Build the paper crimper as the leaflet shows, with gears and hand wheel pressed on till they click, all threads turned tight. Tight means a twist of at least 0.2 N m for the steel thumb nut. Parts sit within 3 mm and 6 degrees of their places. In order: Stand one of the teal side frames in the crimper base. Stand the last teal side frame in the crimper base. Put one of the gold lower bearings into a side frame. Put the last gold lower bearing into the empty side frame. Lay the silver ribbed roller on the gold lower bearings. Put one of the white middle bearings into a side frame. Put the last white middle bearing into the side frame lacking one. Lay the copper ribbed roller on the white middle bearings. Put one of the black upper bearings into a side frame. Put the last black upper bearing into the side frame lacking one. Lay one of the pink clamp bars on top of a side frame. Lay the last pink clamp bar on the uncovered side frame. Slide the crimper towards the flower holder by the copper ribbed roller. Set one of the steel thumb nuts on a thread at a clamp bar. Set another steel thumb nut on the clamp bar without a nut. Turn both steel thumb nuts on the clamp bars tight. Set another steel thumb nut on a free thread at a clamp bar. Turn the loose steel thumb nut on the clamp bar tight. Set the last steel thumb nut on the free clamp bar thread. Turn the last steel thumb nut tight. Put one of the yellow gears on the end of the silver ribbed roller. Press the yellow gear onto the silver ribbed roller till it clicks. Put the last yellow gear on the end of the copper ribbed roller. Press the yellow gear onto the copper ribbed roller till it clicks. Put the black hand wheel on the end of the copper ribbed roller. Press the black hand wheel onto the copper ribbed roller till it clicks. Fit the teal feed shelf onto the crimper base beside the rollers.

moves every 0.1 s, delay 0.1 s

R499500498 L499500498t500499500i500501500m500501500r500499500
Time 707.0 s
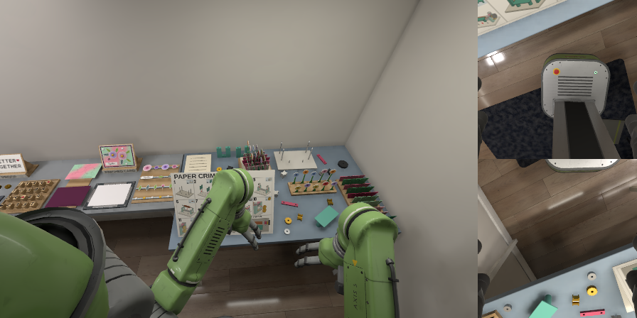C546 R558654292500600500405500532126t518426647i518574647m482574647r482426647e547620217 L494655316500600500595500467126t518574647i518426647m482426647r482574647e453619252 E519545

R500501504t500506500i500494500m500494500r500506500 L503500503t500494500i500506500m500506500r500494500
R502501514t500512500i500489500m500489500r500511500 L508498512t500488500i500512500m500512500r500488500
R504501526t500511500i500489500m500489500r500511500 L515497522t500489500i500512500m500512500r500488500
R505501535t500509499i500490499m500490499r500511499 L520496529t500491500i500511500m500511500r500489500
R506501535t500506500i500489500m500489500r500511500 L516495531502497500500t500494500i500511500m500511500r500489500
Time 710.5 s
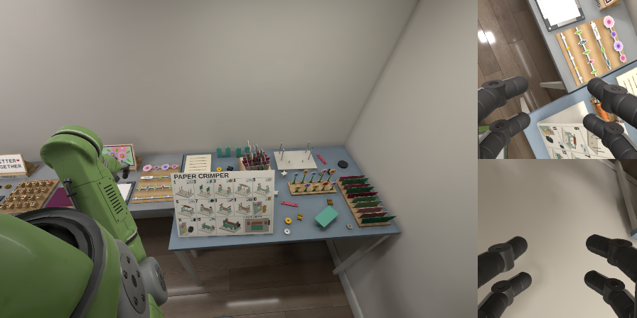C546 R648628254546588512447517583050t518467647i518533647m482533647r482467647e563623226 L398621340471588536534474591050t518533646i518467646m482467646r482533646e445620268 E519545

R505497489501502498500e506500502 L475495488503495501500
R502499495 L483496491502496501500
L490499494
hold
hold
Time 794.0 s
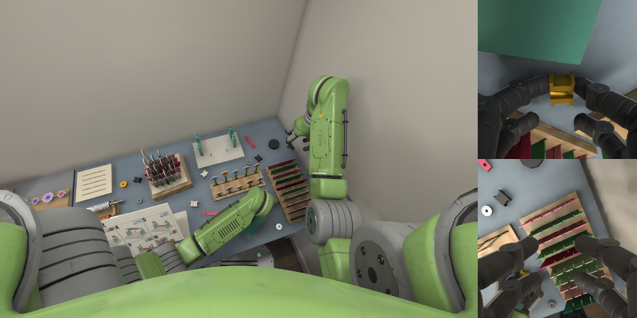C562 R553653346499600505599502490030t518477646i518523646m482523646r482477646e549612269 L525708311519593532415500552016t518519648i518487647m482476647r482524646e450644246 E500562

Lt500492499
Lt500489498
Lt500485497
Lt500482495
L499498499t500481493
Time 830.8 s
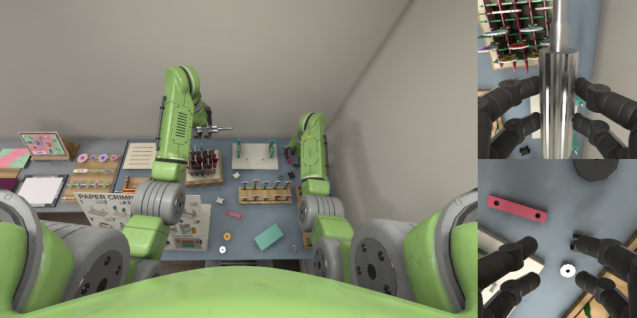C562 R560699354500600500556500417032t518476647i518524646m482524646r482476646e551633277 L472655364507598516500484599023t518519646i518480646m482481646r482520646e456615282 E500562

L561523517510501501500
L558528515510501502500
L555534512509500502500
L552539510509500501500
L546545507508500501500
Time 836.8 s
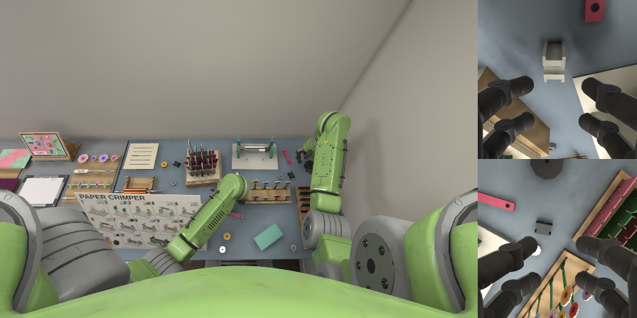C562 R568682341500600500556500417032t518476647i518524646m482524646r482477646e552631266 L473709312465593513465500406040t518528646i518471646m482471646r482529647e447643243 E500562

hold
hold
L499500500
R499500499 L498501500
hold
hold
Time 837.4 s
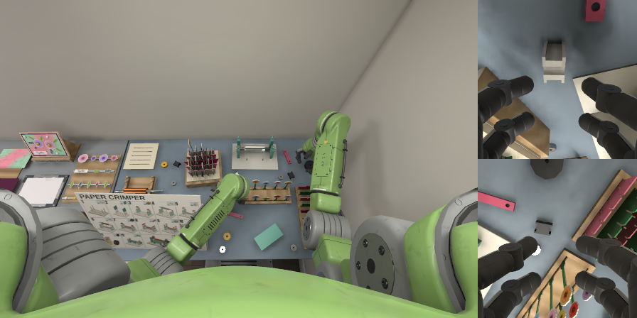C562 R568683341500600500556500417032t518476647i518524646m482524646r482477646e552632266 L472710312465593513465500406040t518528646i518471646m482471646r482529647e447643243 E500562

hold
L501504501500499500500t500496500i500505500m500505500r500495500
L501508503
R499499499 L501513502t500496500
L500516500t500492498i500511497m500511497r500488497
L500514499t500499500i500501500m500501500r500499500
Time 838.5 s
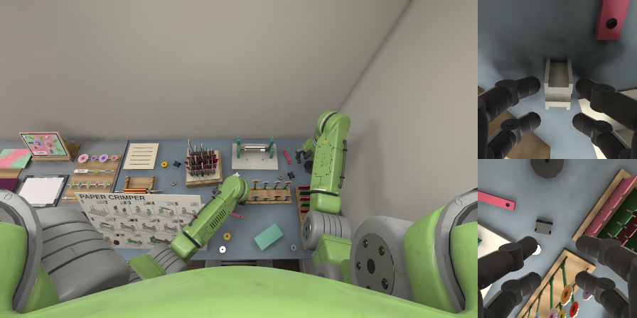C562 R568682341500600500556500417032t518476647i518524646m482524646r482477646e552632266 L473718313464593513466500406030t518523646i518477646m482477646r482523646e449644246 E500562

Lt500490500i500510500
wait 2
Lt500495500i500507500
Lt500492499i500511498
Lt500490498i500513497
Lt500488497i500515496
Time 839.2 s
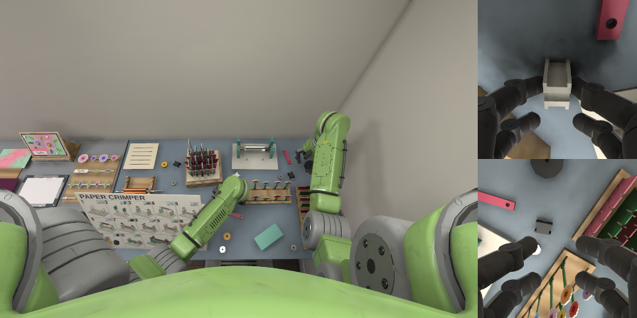C562 R568682341500600500556500417032t518476647i518524646m482524646r482477646e552632266 L473717313465593513466500406016t518515648i518483648m482477646r482523646e449644246 E500562

Lt500486495i500517494
Lt500485493i500518493
hold
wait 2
L499491499
L499480499
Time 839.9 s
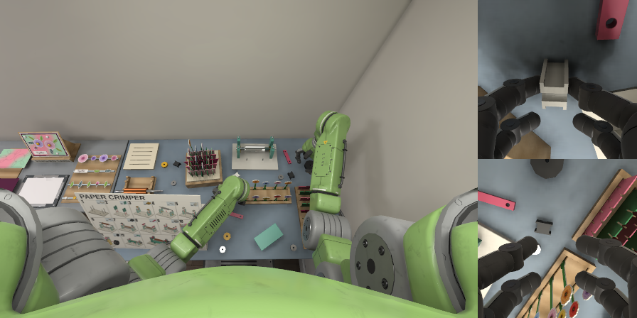C562 R568682341500600500556500417032t518476647i518524646m482524646r482477646e552632266 L473717313465593513466500406015t518513647i518482649m482477646r482523646e449644245 E500562

L501468501500501500500
L503461505500503501500
L511455516501507503500
L519454528501513505500
L527459540502518508500
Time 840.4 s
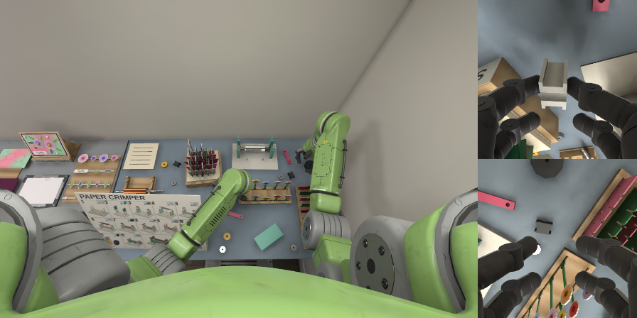C562 R568682341500600500556500417032t518476647i518524646m482524646r482477646e552632266 L475701316464592515461500408015t518513647i518482649m482477646r482523647e449642246 E500562

L530466547502521510500
L529471551501524511500
L527474553500528510500
L523479556498531507500
L518484559496534503500
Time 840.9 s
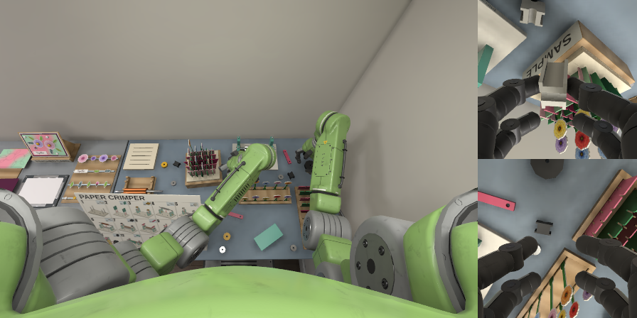C562 R568682341500600500556500417032t518476647i518524646m482524646r482477646e551632266 L490682345460585534425490435015t518513647i518482649m482477646r482523647e466635266 E500562

L512494560493536496500
L506504559492535490500
L501513551493530487500
L499518540495524487500
L498520526498517490500
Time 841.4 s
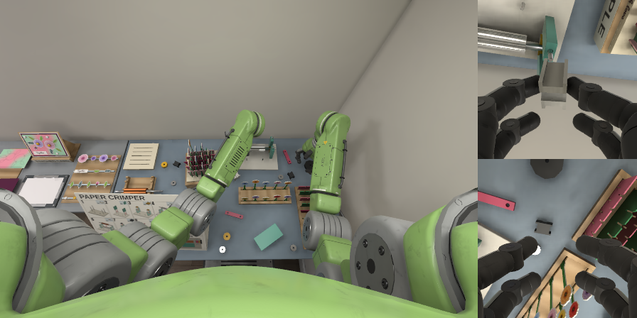C562 R568682341500600500556500417032t518476647i518524646m482524646r482477646e551632266 L496682372488591539401493484015t518513647i518482649m482477646r482523647e467631280 E500562

L498519514500511493500
L499517505
L499514500
L499508498
hold
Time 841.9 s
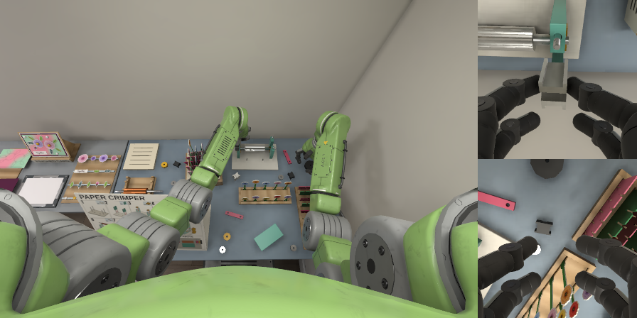C562 R568682340500600500556500417032t518476647i518524646m482524646r482477646e552632266 L496692381503593537400503502015t518513647i518482649m482477646r482523647e465631286 E500562

hold
hold
hold
L499503499500502497500
L498506499500504495500
L498507499
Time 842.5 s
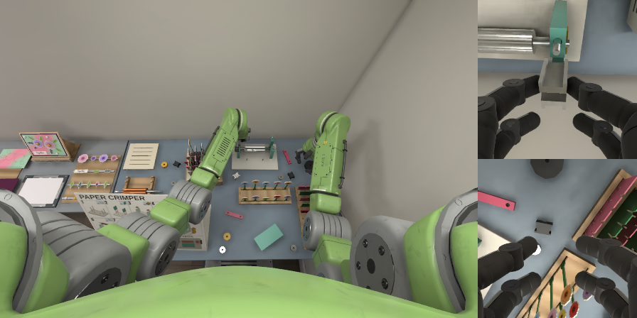C562 R568682340500600500556500417032t518476647i518524646m482524646r482477646e552632266 L496693381507593537400506504015t518513647i518482649m482477646r482523647e464631285 E500562

L499505500
L500503499
hold
hold
hold
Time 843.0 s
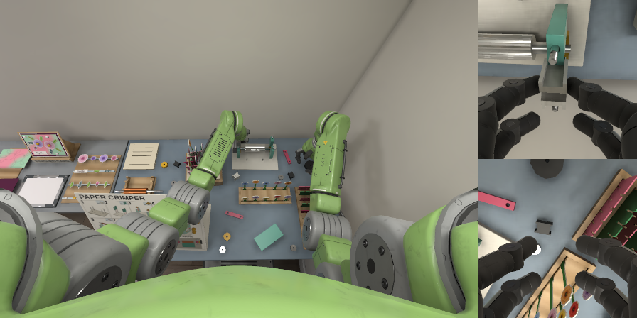C562 R568682340500600500556500417032t518476647i518524646m482524646r482477646e552632266 L496695381509592537400508505015t518513647i518482649m482477646r482523647e464632285 E500562

L499499499
L499502499
L499507499
L499513499499500500500
L499516500
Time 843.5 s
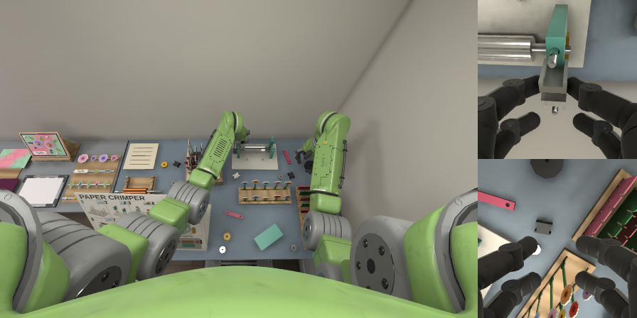C562 R568682340500600500556500417032t518476647i518524646m482524646r482477646e552632266 L496698381509593537400507505015t518513647i518482649m482477646r482523647e464632286 E500562

L499516499
L499514499
L499511499
L499508499
L499505499
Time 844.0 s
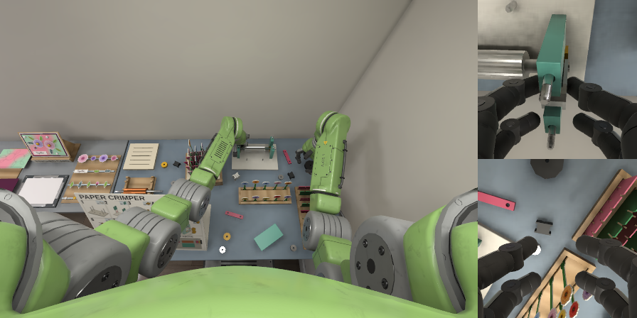C562 R568682340500600500556500417032t518476647i518524646m482524646r482477646e552632266 L496705381509593536400507505015t518513647i518481649m482477646r482523647e464631287 E500562

L500502499
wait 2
L499499499
Lt500500499i500510497
Lt500501500i500501500
Li500499500m500499500r500501500
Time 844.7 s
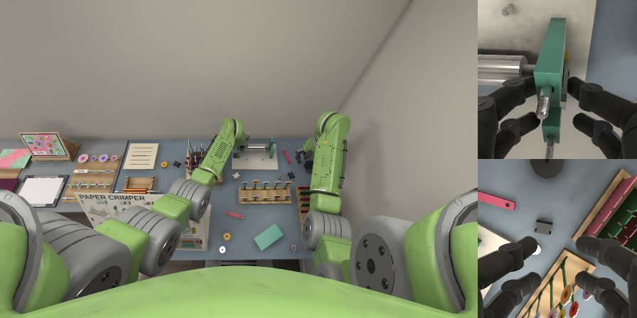C562 R568682340500600500556500417032t518476647i518524646m482524646r482477646e552632266 L496707381509593536400507505018t518515647i518481649m482477646r482523647e464631287 E500562

Lt500500499i500498500m500498500r500502500
Lt500501500i500498500m500497500r500503500
Lt500502500i500497500m500496500r500504500
Lt500511500i500491498m500491500r500509500
Lt500512500
Li500494498m500495500r500505500
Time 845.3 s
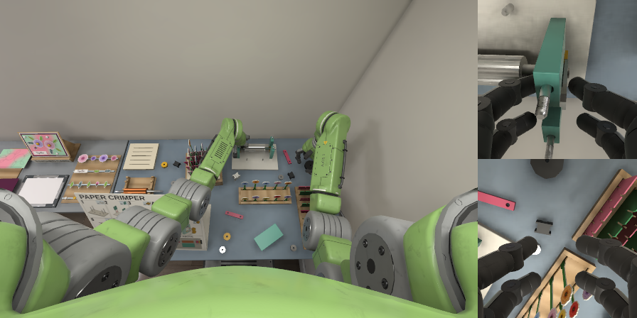C562 R568682340500600500556500417032t518476647i518524646m482524646r482477646e552632266 L496707381509593536400507505031t518522647i518475648m482470647r482530647e464631287 E500562

Li500498499m500499500r500501500
Lm500502500r500497500
Lm500504500r500496500
R494500499 L499494499m500505500r500496500
R485502499 L499484499
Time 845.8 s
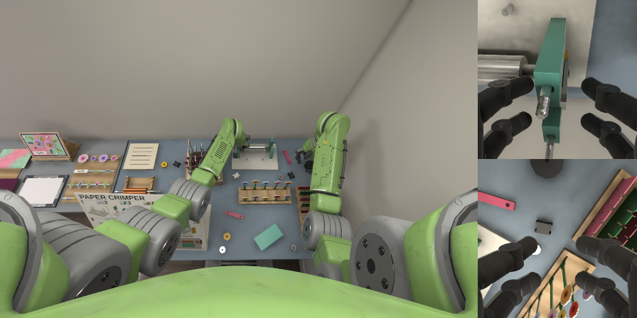C562 R567683340500600500556500417032t518476647i518524646m482524646r482477646e551632266 L496706381509593536400507505040t518528647i518471647m482470647r482529647e464631287 E500562

R471504500499500500500 L499474499i500501500m500502500
R455505503498500501500 L499468498
R442506506498500501500 L498462499
R436505508498500501500 L494457499499502501500
R433504509499500502500 L485451498498505502500
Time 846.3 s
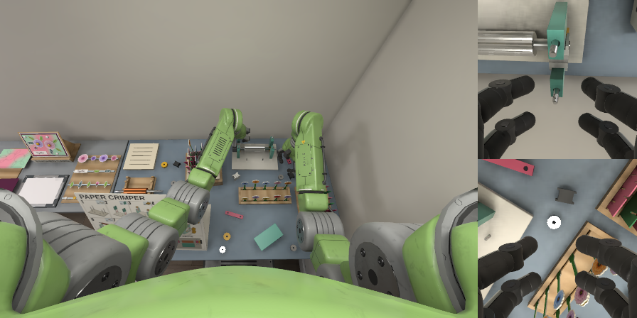C562 R546685343499600497556498417032t518476647i518524646m482524646r482477646e548632267 L496691381509593536400507506040t518528647i518472647m482472646r482528647e463631285 E500562

R432503510499500502500 L474446495498509502500
R432505508 L462447491497512503500
R432507506 L452452487496514504500e482487500
R434513502501500500500 L445461484496516504500e480487498
R438519496503500500500 L441470480496518504500e478488496
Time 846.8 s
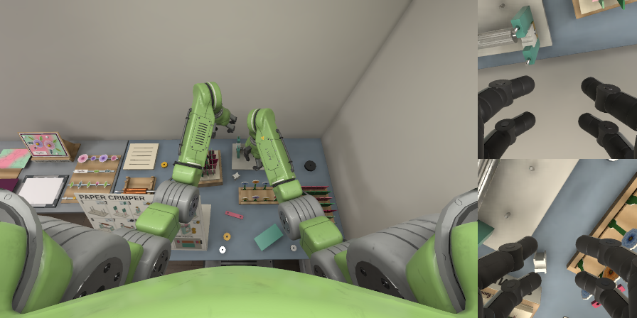C562 R508690347499600495556497417032t518476647i518524646m482524646r482477646e535632277 L475663375511595530404503528040t518528647i518472647m482472646r482528647e455626284 E500562

R448526489503500500500 L438479477495519504500
R464532482503501500500 L437487474494520504500
R480532481503501500500 L437496471493521504500
R492529484 L439504469493522504500
R498523490 L441512468493522504500
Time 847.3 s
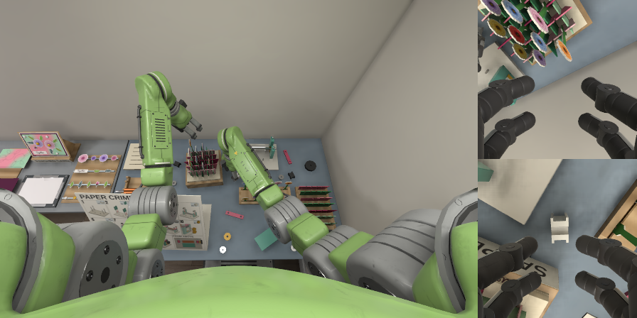C562 R491705340501600499555499417032t518476647i518524646m482524646r482477646e531635274 L443658361514598516420502560040t518528647i518472647m482472646r482528647e444622279 E500562

R500517495 L442518468492522505500
R501511499 L443524468491522505500
L446528468490522504500
R501501499 L448533468490522503500
L451537468490521503500
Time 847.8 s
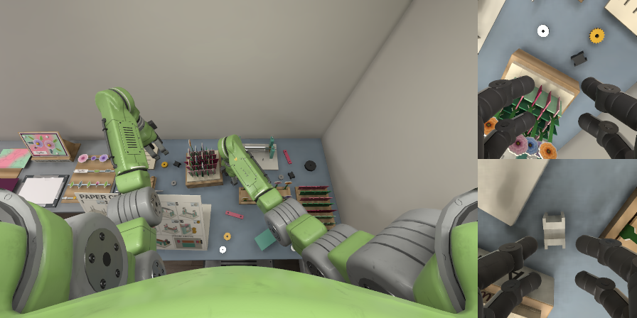C562 R491711339500600500555500417032t518476647i518524646m482524646r482477646e531636273 L417669346512599498446508584040t518528647i518472647m482472646r482528647e438619276 E500562

L453540469489521503500
L455543470489521502500
L459544473489520501500
L463543476490518501500
L469538480491516501500
